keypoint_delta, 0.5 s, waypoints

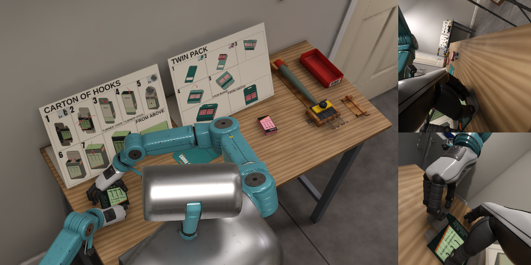R -149 1541 913, 5 100 2, -90 5 -43, 94, tips 15 -8 124, 22 102 126, 4 101 126. L -134 1543 839, -14 86 49, -90 9 -42, 21, tips 15 -29 124, 21 -65 125, 4 -65 125. Base. Camera 1567, 7 79 61, 100 -9 0

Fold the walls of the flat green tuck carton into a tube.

R514501507498505489482495501t500500501i500499500m500500500 L498499501505500503516500499t501501500i501499500m500500500 B499501500
